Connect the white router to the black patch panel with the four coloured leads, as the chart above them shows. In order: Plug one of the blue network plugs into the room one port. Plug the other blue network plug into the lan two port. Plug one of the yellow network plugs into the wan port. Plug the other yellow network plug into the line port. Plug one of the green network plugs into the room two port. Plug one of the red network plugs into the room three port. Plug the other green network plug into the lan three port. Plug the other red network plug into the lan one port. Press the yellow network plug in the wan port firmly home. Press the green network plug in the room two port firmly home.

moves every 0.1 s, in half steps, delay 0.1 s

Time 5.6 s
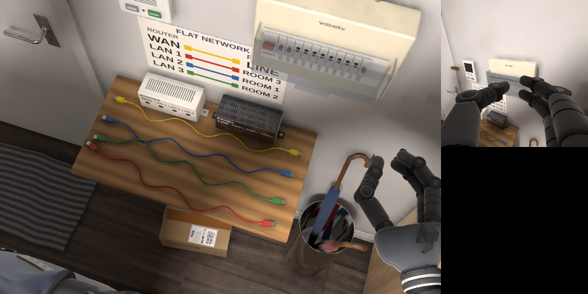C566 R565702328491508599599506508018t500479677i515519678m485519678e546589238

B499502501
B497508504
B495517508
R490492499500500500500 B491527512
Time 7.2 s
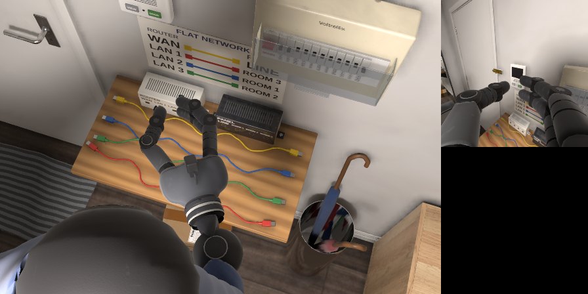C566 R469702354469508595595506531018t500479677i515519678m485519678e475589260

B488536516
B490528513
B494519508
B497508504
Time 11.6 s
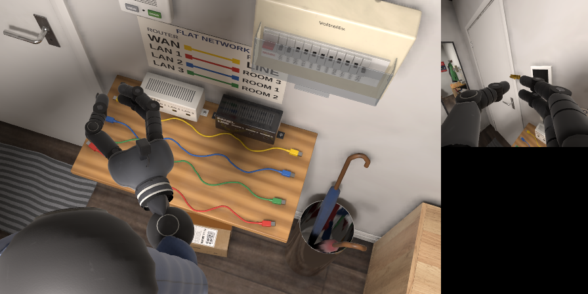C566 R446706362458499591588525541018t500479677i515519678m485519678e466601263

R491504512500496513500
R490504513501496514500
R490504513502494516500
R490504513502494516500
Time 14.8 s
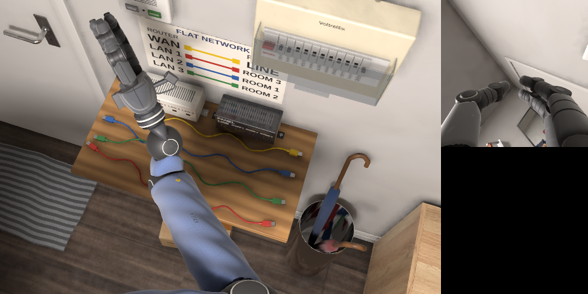C566 R439701398463427558477567570018t500479677i515519678m485519678e502698265

R514486512507486525500e492586506
R519486511508486527500e489590509
R519484511507486525500e485588509
R519488508507486525500e483584508
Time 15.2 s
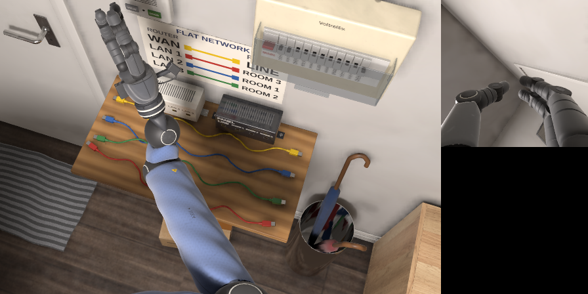C566 R444698402472418550458557570018t500479677i515519678m485519678e500716268

R522490506508488524500e481584507
R524490504508488524500e477584510
R526490505508486524500e475582510
R528494504510486523500e470584510
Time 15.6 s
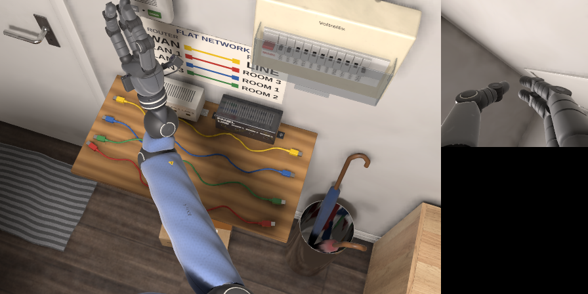C566 R450696403483411542441544568018t500479677i515519678m485519678e496734269

R531496501510488523500e467584510
R533498500510488523500e466582511
R533500497510488523500e464580513
R535504496511488524500e460580513
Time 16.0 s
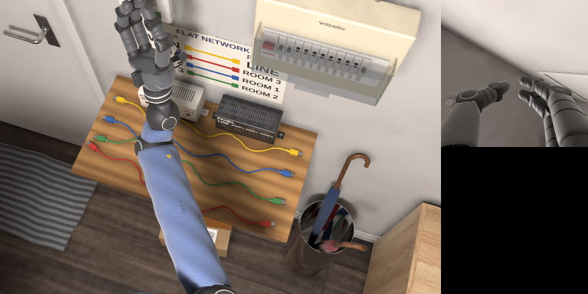C566 R458696404494406534428527564018t500479677i515519678m485519678e490751272

R536508495511488524500e457578513
R538510493512488521500e454576513
R539514492512488521500e451574512
R539516492512488521500e450574514
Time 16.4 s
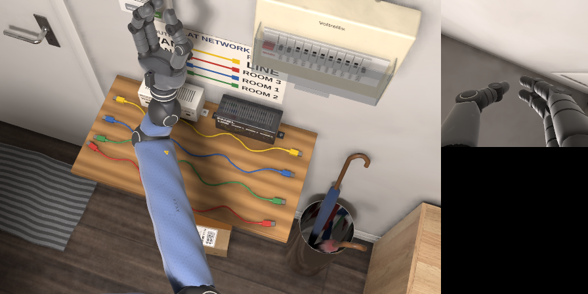C566 R467698403508404526419509558018t500479677i515519678m485519678e481767275

R538520491512488521500e448572515
R540524489512488521500e445568514
R540526487513490520500e444566516
R539530485513490520500e442564517
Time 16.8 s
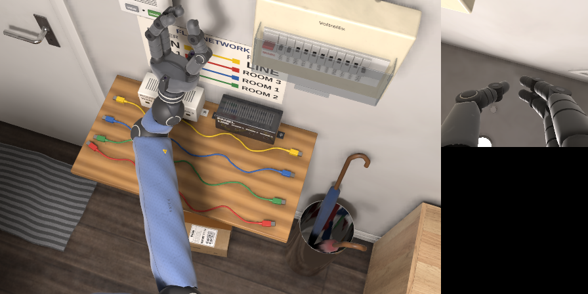C566 R477703402521404518414491550018t500479677i515519678m485519678e471782277

R537534486513490520500e439562517
R538536483514490522500e438558518
R537538482514490522500e436556519
R537538482513492520500e436552519
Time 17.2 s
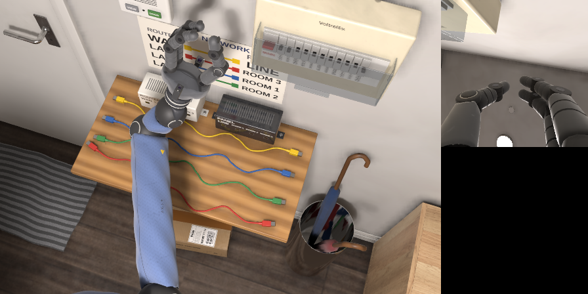C566 R487712398534407511413473541018t500479677i515519678m485519678e459794280

R538538481516492521500e437550523
R540536479517492522500e435546527
R541534478517494522500e435542530
R543530474520496522500e436536535
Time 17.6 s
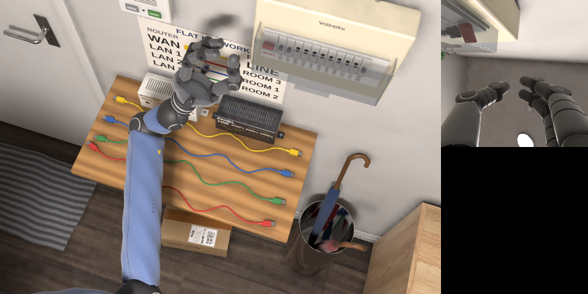C566 R497721394548412503416455531018t500479677i515519678m485519678e445805284

R548526470523496523500e436532542
R551522468524496524500e436528545
R551522465526498528500e435524550
R552522462529498528500e437518556
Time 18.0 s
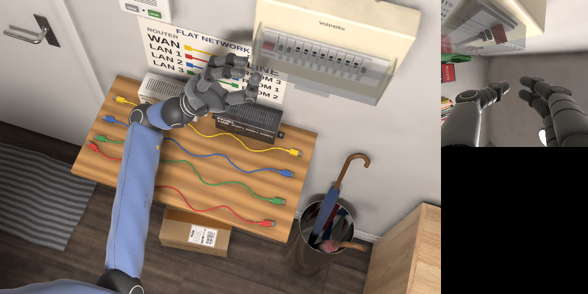C566 R510729387564424488426435518018t500479677i515519678m485519678e429813293

R551524461529498528500e437514559
R548528460529500528500e438510561
R545532460531500527500e441504564
R543538461532500528500e441500564
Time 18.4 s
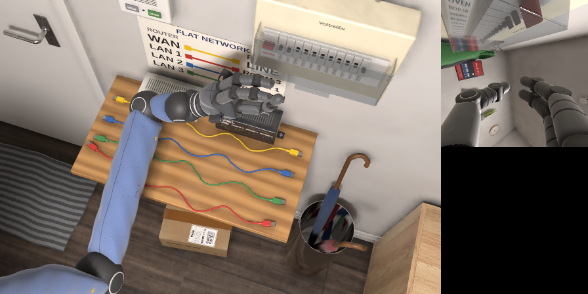C566 R521735379576440475439421503018t500479677i515519678m485519678e419816302

R537544463531500527500e441498564
R530548467531500524500e442496562
R522552470531502524500e445492560
R518556474530502525500e447488559
